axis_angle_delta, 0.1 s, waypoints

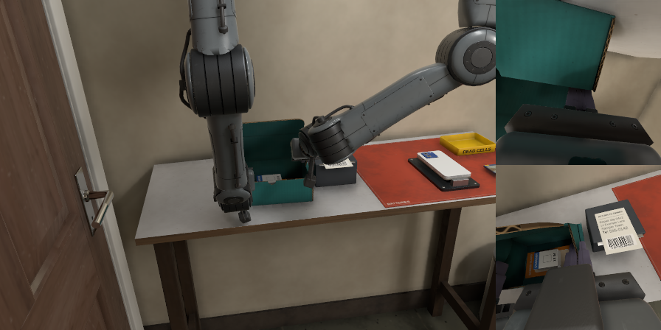R 288 23 115, 81 -8 -58, -10 -99 -1, 6. L 309 215 90, 98 -8 -17, 8 100 -1, 2. Base. Camera -668 272 565, 90 -9 -43, -13 -99 -7

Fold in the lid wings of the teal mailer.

right position: 0.0 0.0 0.0; rotation: 0.47 -0.77 -0.44 0.1; gripper: 2.8
left position: 0.0 0.0 0.0; rotation: -0.43 0.56 0.71 0.3; gripper: 0.0
base: 0.0 0.0 0.0
